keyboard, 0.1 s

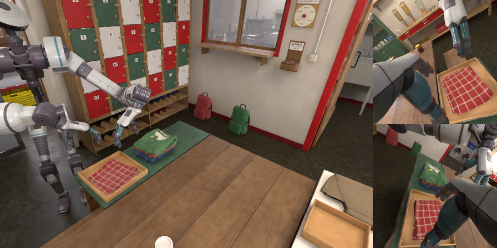R -540 668 916, 2 100 1, 86 -2 51, 119, tips 21 -14 152, 30 129 154, 5 130 155. L -313 645 948, -2 100 -3, 50 3 86, 119, tips 21 14 152, 30 -130 154, 5 -130 154. Base. Camera 902, 1 51 86, 100 -2 0

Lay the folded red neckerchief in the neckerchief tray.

R> a10 r6 s9 e1 L> r8 w1 q1 x1
